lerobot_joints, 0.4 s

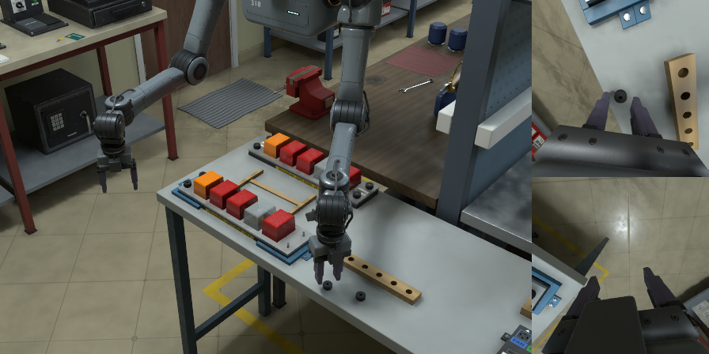R joints 21 3 3 67 -33 -87 -18, 541 -246 62, 0 0 -100, 73 -68 0, 80. L joints 14 6 25 71 5 -87 24, 471 454 42, 0 0 -100, -81 58 0, 38. Torso joints 638. Base. Camera 1496 1072 1154, -65 -51 -56, -62 79 -1
{"right_j1.pos": 21.2, "right_j2.pos": 2.9, "right_j3.pos": 2.7, "right_j4.pos": 66.6, "right_j5.pos": -32.9, "right_j6.pos": -87.3, "right_j7.pos": -17.9, "right_grip.pos": 85, "left_j1.pos": 14.1, "left_j2.pos": 6.0, "left_j3.pos": 24.8, "left_j4.pos": 71.5, "left_j5.pos": 4.8, "left_j6.pos": -86.8, "left_j7.pos": 24.3, "left_grip.pos": 40, "t1.pos": 638.0, "forward.pos": 0.0, "left.pos": 0.0, "turn_left.pos": 0.0}

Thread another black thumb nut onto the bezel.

{"right_j1.pos": 21.2, "right_j2.pos": 2.9, "right_j3.pos": 2.7, "right_j4.pos": 66.6, "right_j5.pos": -32.9, "right_j6.pos": -87.3, "right_j7.pos": -17.9, "right_grip.pos": 85, "left_j1.pos": 14.7, "left_j2.pos": 6.2, "left_j3.pos": 25.1, "left_j4.pos": 68.0, "left_j5.pos": 4.6, "left_j6.pos": -83.9, "left_j7.pos": 24.2, "left_grip.pos": 40, "t1.pos": 638.0, "forward.pos": 0.0, "left.pos": -0.3, "turn_left.pos": 0.0}
